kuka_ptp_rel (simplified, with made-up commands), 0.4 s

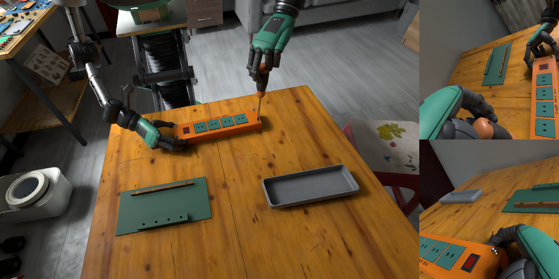R joints 15 13 -27 86 69 -41 4, 467 48 705, -20 81 -55, 97 24 0, 68, tips 15 7 125, 23 90 125, 6 88 125, -10 43 56, -22 42 51. L joints 115 85 -114 110 108 -48 -35, 477 312 897, 4 0 -100, -64 77 -2, 24, tips 14 -27 124, 23 -65 125, 6 -67 126, -10 -43 56, -21 -38 54. Torso joints 218. Base. Camera 961 143 1237, -64 0 -77, 13 99 -10

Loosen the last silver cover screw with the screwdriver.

R: GRIP(52.8)
L: PTP_REL {A1 -1.75, A2 1.03, A3 1.52, A4 12.16, A5 -39.95, A6 -4.07, A7 62.56}
L: GRIP(9.4)
